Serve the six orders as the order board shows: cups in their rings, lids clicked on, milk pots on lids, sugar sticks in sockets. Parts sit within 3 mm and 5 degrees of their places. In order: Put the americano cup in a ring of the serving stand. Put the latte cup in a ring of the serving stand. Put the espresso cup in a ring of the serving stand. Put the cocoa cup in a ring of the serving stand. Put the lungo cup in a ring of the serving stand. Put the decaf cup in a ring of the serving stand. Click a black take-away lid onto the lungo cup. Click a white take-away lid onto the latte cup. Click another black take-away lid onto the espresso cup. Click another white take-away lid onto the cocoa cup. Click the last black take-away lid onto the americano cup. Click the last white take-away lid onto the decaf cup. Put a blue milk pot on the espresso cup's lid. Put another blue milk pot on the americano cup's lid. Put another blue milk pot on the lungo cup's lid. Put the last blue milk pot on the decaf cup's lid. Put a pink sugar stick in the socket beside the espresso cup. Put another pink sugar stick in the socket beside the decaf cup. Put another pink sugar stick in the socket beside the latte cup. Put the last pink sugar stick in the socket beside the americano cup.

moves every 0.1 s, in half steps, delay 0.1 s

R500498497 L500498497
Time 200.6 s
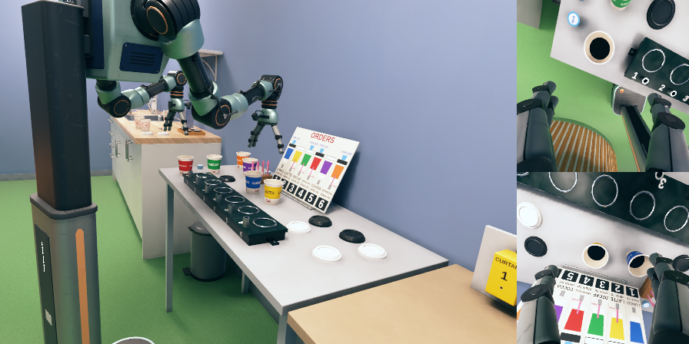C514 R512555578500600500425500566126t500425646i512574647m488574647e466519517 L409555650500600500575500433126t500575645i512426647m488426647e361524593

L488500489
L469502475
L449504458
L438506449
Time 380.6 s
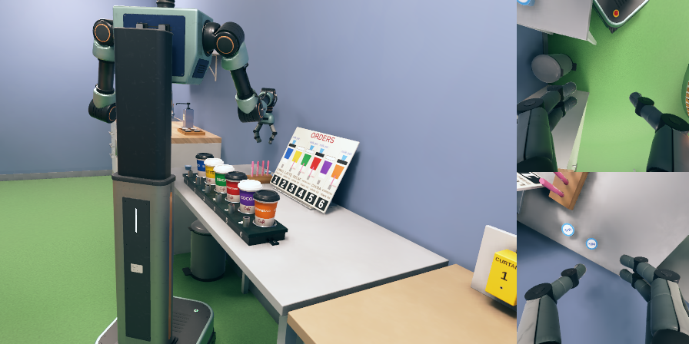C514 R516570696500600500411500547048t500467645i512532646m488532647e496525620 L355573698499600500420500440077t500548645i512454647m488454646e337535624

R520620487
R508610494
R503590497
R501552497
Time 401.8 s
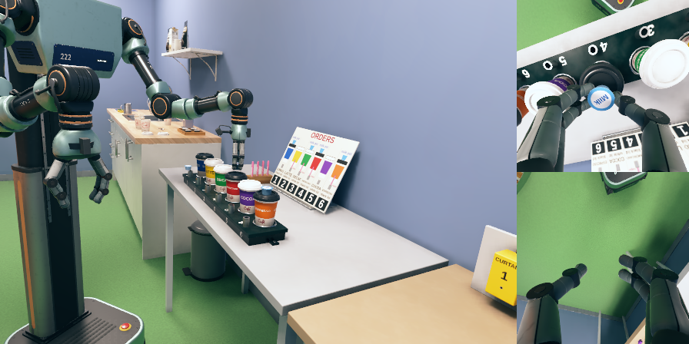C514 R411562422500600500566500575045t500468646i512531647m488531647e342526456 L486569554500600500488500599023t500520645i512480647m488480647e414523586

L500520503t500499500i500501500m500501500
L498520504t500501500i500499500m500499500
L498516504t500502500i500498500m500498500
Lt500502500i500497500m500497500
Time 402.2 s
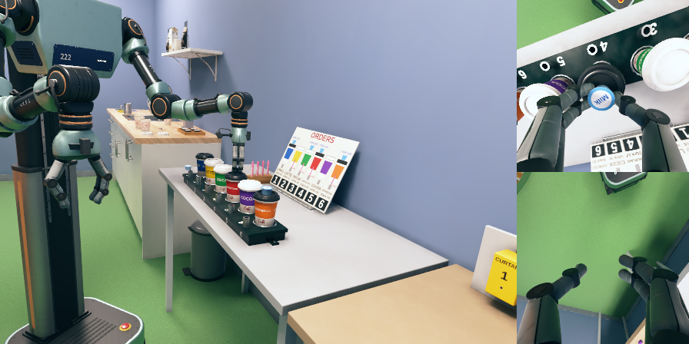C514 R411563422500600500566500575045t500468646i512531647m488531647e342526456 L487572554500600500488500599025t500521646i512479647m488480647e414524586

L497502502
hold
hold
L498496501t500503500i500498500m500498500
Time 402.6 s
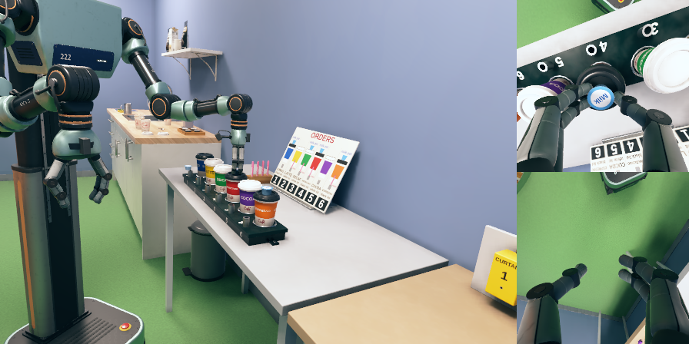C514 R411563422500600500566500575045t500468646i512531647m488531647e342526456 L486573554500600500488500599029t500523646i512477647m488477647e414524586

L498494501t500504500i500497500m500497500
L498492501t500506500i500495500m500495500
L498490501t500503500i500497500m500497500
L498490501t500505500i500495500m500495500
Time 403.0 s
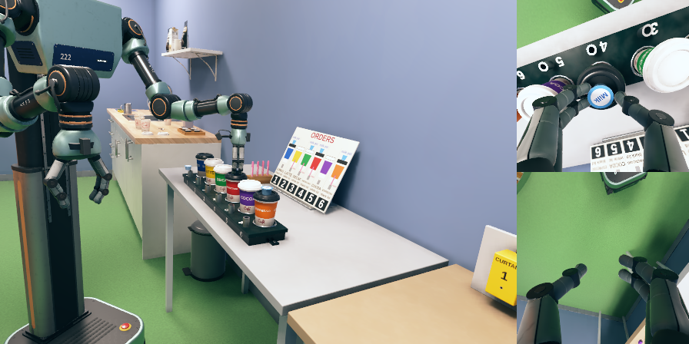C514 R411563422500600500566500575045t500468646i512531647m488531647e342526456 L487573554500600500488500599036t500527646i512474647m488474647e414524586

L498490501t500504500
L497492502
hold
hold
